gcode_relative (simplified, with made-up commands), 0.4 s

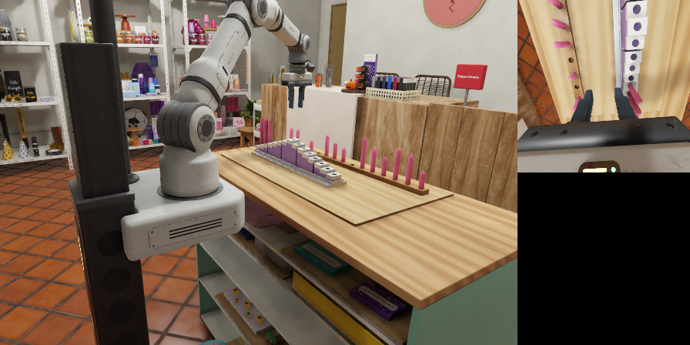R 624 311 225, 0 0 -100, -100 1 0, 34. Base. Camera -245 -820 409, 50 81 -31, 85 -52 1

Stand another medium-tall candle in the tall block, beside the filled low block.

G91 G1 X66.6 Y-52.2 Z-24.9
